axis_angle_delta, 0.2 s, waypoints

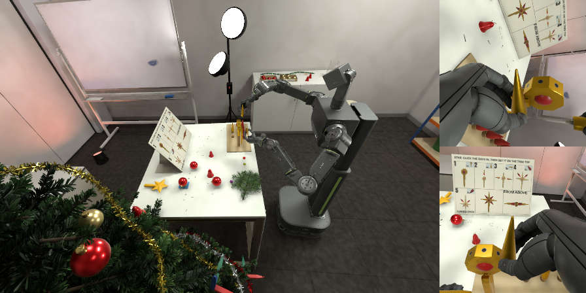R 604 -3 1263, 13 57 -81, 98 -22 0, 14, tips 13 26 104, 19 52 105, 6 54 105, -9 36 47, -18 35 43. L 565 76 1170, 42 -87 26, -80 -21 57, 14, tips 12 -26 105, 20 -53 105, 5 -52 105, -9 -36 47, -18 -35 43. Base. Camera 533 1069 1916, 17 -73 -66, -98 -17 -7

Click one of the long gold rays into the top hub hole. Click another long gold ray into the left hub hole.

right position: 0.1 3.7 1.5; rotation: -0.75 0.16 0.64 0.6; gripper: 0.0; thumb: 0.1 1.8 -0.6; index: 0.0 -0.8 -0.2; middle: -0.1 -1.1 -0.5; ring: 0.0 0.0 0.0; little: 0.0 0.0 0.0
left position: 2.3 4.4 2.1; rotation: -0.97 -0.19 0.16 12.7; gripper: 0.0; thumb: 0.1 -1.9 -0.6; index: -0.1 0.9 -0.3; middle: 0.0 1.0 -0.4; ring: 0.0 0.0 0.0; little: 0.1 0.1 0.1
base: 0.0 0.0 0.0
